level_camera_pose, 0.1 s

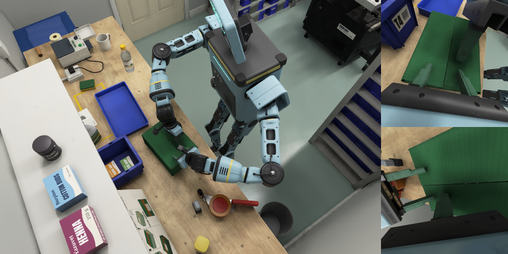R -89 1272 614, 26 90 -34, -60 43 67, 0. L -82 1278 555, -47 70 53, 75 1 66, 60. Base. Camera 1398, -2 87 49, 100 2 0
R478818403526590466440543567000 L479819389453570553575501566060 B500500500

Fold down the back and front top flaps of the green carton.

R475813404513590459432538562032 L480822389454572553575500566060
